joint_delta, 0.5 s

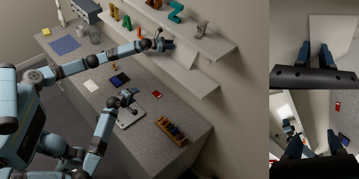R joints 78 -7 -70 77 -139 49 125, 649 277 375, 56 72 -42, -28 -31 -91, 60. L joints 66 48 -31 63 -144 33 17, 855 651 457, 97 20 -11, 21 -98 1, 28. Torso joints 367. Camera 741 -524 1417, -7 63 -78, 99 11 0

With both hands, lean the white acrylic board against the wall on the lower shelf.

R500500500499501499499500 L601560241520298492867503
